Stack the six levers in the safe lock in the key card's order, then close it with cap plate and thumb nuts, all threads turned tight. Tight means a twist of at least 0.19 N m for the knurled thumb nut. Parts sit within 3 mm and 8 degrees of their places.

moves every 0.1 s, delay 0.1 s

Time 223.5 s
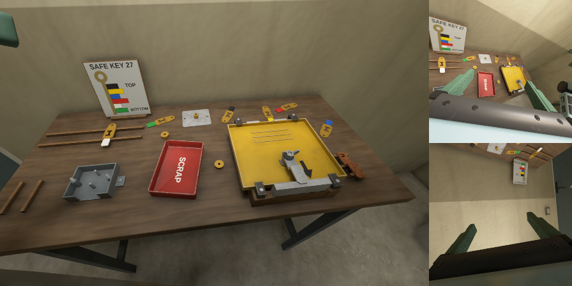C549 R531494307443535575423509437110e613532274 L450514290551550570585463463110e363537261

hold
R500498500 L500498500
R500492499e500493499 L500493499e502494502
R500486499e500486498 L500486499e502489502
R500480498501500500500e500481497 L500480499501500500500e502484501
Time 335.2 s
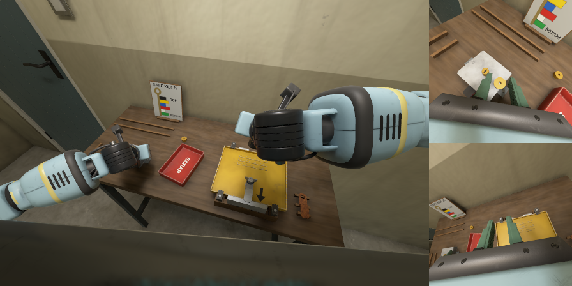C549 R528580336506564576595519476026e601541294 L427630354483573566597500524036e375584270

L499494500489499497500
L500498498485500495500
L501499498483500494500
L501499499482500495500
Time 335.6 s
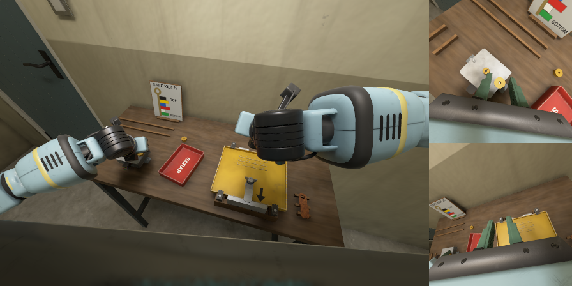C549 R528580336506564576595519476026e601541294 L427628353489586549597499525036e376581274

L501500498481500495500
L500501498481500495500
L500502498482500495500
L500502498483500496500
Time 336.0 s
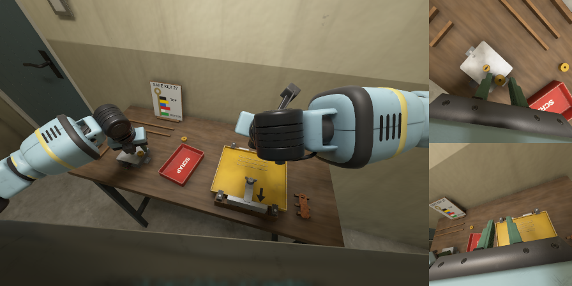C549 R528580336506564576595519476026e601541294 L427629353496597523597499525036e380579280

L501501498484500496500
L501500498487500497500
L500500499491500498500
L500501499494500499500
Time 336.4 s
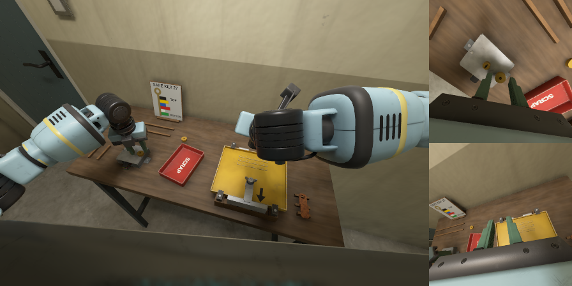C549 R528580336506564576595519476026e601541294 L428629352500600503597499525036e385578285

L500500500497500499500
hold
hold
hold
L500501500500486500500
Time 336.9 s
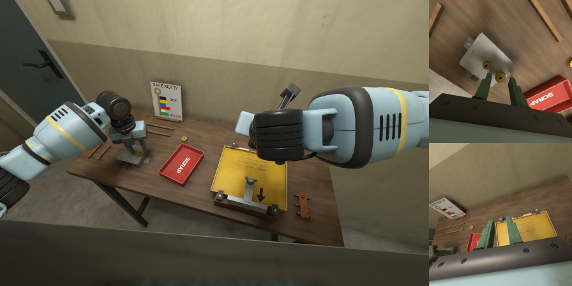C549 R528580336506564576595519476026e601541294 L428629352501600500597499525036e386578286

L499501500500470500500
L500500500499459501500
L500499500499453501500
L500500500500451500500
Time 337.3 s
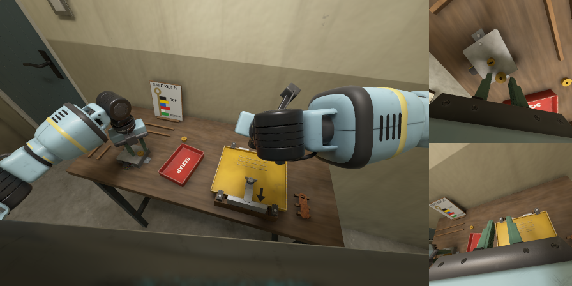C549 R528580336506564576595519476026e601541294 L428629352501600500574499567036e387581286

L500500500500450500500
L500500500500450500500
L500501500500450500500
L500500500499450500500
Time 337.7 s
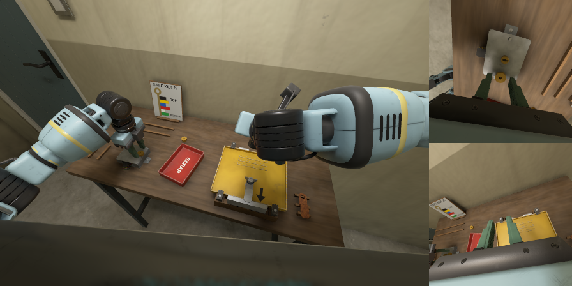C549 R528580336506564576595519476026e601541294 L428629352501600501508499600036e389585285

L500500500499450500500
L500500500499450501500
L500500499499451501500
L501500500500450500500
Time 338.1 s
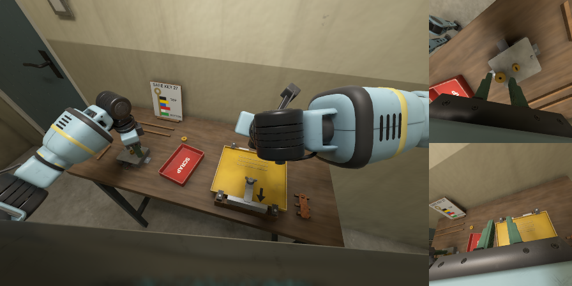C549 R528580336506564576595519476026e601541294 L427629352501600500436501577036e392589284

L500500500500450500500
L500500500500450500500e503504499
L500500500500450500500e501501500
L499500501500450500500
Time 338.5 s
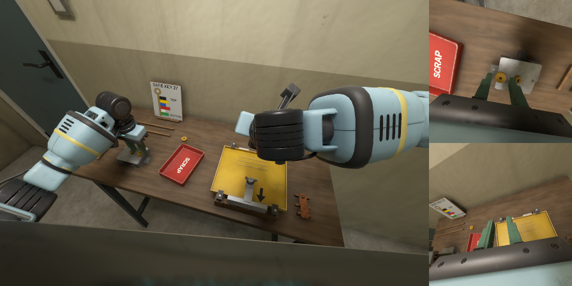C549 R528580336506564576595519476026e601541294 L428629352502600500401502512036e394591284

L500501500499450500500
L501500500499450500500e504504500
L500500500499450500500
L500499500500450500500e506506499
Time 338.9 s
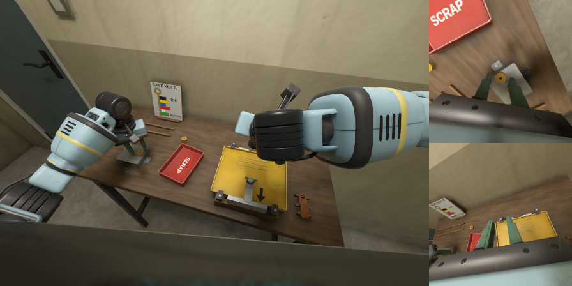C549 R528580336506565576595519476026e601541294 L427629352502600500420502440036e396594283

L500501500500450501500e505505499
L500500500500450501500e503503500
L500500500499451500500
L500500500500458500500e501500500
